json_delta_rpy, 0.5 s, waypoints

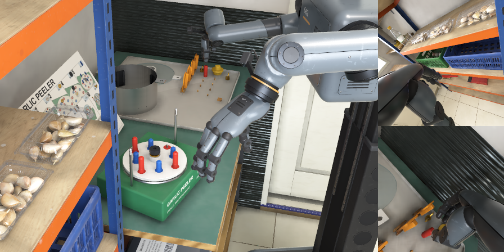R 309 -642 91, 1 1 -100, -10 -100 -1, 23, tips 17 27 123, 25 67 125, 6 67 124, -13 40 67. L 427 430 385, 0 -1 -100, -87 -50 1, 96, tips 17 13 122, 29 -106 123, 6 -107 125, -18 -107 121. Base. Camera 593 1201 958, -10 -83 -54, -99 10 3

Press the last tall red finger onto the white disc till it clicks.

{"right": {"position": {"x": -0.6, "y": 1.5, "z": -17.1}, "rotation": {"roll": -0.5, "pitch": 0.2, "yaw": 0.1}, "grip": 0.25, "thumb": {"thumb_x": 0.1, "thumb_y": -0.8, "thumb_z": -0.2}, "index": {"index_x": -0.3, "index_y": 0.0, "index_z": 0.0}, "middle": {"middle_x": 0.0, "middle_y": 0.3, "middle_z": 0.0}, "ring": {"ring_x": -0.2, "ring_y": -0.3, "ring_z": -0.1}}, "left": {"position": {"x": 0.1, "y": 0.5, "z": -0.3}}}
